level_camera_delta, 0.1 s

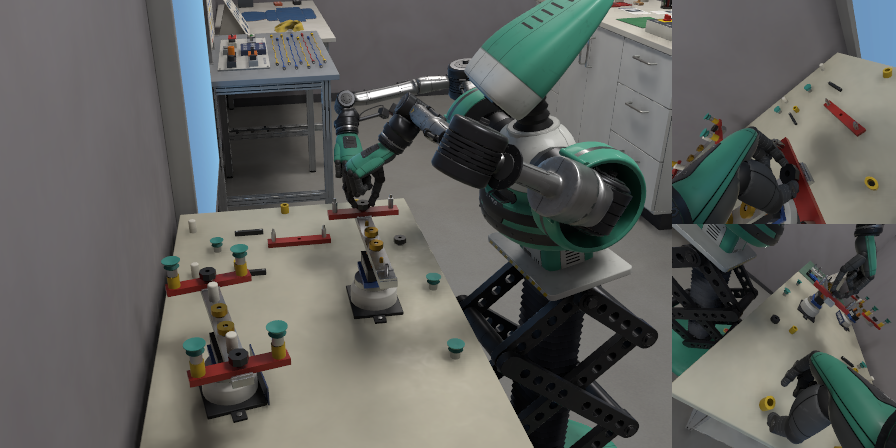R 34 725 1694, 0 100 0, 9 0 -100, 25, tips 16 19 124, 15 74 126, 7 44 74, -10 40 66, -21 40 59. L 41 618 1365, 0 100 0, 99 0 12, 11, tips 17 -28 124, 15 -65 125, 7 -45 63, -10 -43 56, -22 -42 51. Base. Camera 786, -1 44 90, 100 3 0

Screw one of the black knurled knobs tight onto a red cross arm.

R500505499500500500499t500502500i500498500m500500500r500500500l500500500 L500500499500501500489t496471488i506532485m500500500r500500500l501501501 B500500500
